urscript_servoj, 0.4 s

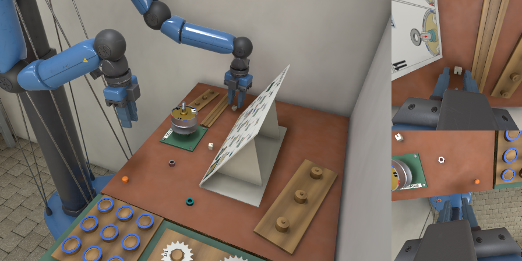R joints -7 -12 130 0 -113 11, 357 -179 175, 9 1 -100, -5 -100 -2, 24. L joints 1 28 55 0 -83 -108, 591 222 40, 0 0 -100, -96 29 0, 31. Torso joints 840. Base. Camera 752 -804 704, -24 75 -62, 95 31 1
servoj([-0.1297, -0.2116, 2.2697, 0.0030, -1.9635, 0.1850]) # right
rq_move(190) # right
servoj([0.0125, 0.4822, 0.9630, 0.0002, -1.4467, -1.8802]) # left
rq_move(172) # left
set_torso([0.840])
set_base([0.000, 0.000, 0.0000])

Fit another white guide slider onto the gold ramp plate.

servoj([-0.1300, -0.2122, 2.2707, 0.0029, -1.9637, 0.1853]) # right
servoj([0.0126, 0.4700, 0.9697, -0.0001, -1.4389, -1.8621]) # left
